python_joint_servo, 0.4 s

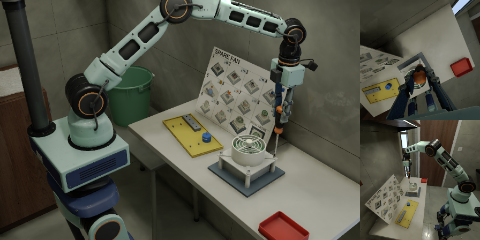R joints 12 47 -30 65 22 73 155, 573 -286 255, -1 -1 -100, -25 -97 1, 31. Torso joints 445. Base. Camera -381 -992 955, 51 67 -54, 80 -61 0
arm.servo_j([0.205, 0.815, -0.522, 1.142, 0.380, 1.280, 2.701])
arm.gripper.move(0.031)
torso.move(0.445)
base.move(0.000, 0.000, 0.000)

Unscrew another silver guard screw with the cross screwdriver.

arm.servo_j([0.326, 0.781, -0.293, 1.148, 0.215, 1.241, 1.832])
arm.gripper.move(0.000)
